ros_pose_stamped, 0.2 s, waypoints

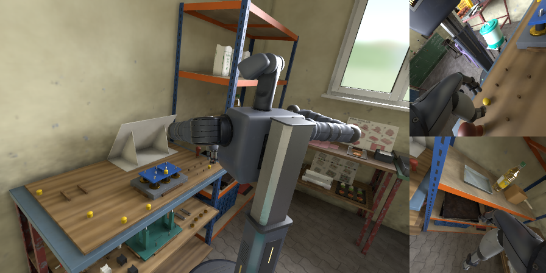R 391 -431 229, 0 0 -100, 100 5 0, 96, tips 15 -12 123, 21 106 124, 4 106 125, -13 107 122, -28 104 102. L 438 -27 66, 0 0 -100, 100 1 0, 34, tips 14 -22 124, 24 -71 125, 6 -71 125, -10 -40 66, -22 -39 60. Base. Camera -585 569 632, 84 -44 -33, -42 -90 12
right_pose: {position: {x: 0.3909, y: -0.4307, z: 0.2293}, orientation: {x: 0.691, y: 0.723, z: 0.002, w: 0.001}}
right_gripper: {position: 0.0960}
right_thumb: {thumb_x: 0.0150, thumb_y: -0.0120, thumb_z: 0.1231}
right_index: {index_x: 0.0211, index_y: 0.1056, index_z: 0.1242}
right_middle: {middle_x: 0.0040, middle_y: 0.1063, middle_z: 0.1253}
right_ring: {ring_x: -0.0125, ring_y: 0.1067, ring_z: 0.1216}
right_little: {little_x: -0.0281, little_y: 0.1044, little_z: 0.1022}
left_pose: {position: {x: 0.4379, y: -0.0271, z: 0.0658}, orientation: {x: -0.703, y: -0.711, z: -0.001, w: 0.000}}
left_gripper: {position: 0.0343}
left_thumb: {thumb_x: 0.0144, thumb_y: -0.0221, thumb_z: 0.1242}
left_index: {index_x: 0.0237, index_y: -0.0715, index_z: 0.1254}
left_middle: {middle_x: 0.0060, middle_y: -0.0715, middle_z: 0.1252}
left_ring: {ring_x: -0.0100, ring_y: -0.0401, ring_z: 0.0658}
left_little: {little_x: -0.0215, little_y: -0.0386, little_z: 0.0597}
base: {forward: 0.0000, left: 0.0000, turn_left: 0.000}

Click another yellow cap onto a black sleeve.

right_pose: {position: {x: 0.3908, y: -0.4305, z: 0.2295}, orientation: {x: 0.691, y: 0.723, z: 0.002, w: 0.001}}
left_pose: {position: {x: 0.4390, y: -0.0276, z: 0.0476}, orientation: {x: -0.703, y: -0.712, z: -0.001, w: 0.000}}
left_gripper: {position: 0.0307}
left_thumb: {thumb_x: 0.0154, thumb_y: -0.0251, thumb_z: 0.1242}
left_index: {index_x: 0.0237, index_y: -0.0685, index_z: 0.1255}
left_middle: {middle_x: 0.0060, middle_y: -0.0685, middle_z: 0.1251}
left_ring: {ring_x: -0.0101, ring_y: -0.0401, ring_z: 0.0656}
left_little: {little_x: -0.0211, little_y: -0.0391, little_z: 0.0594}
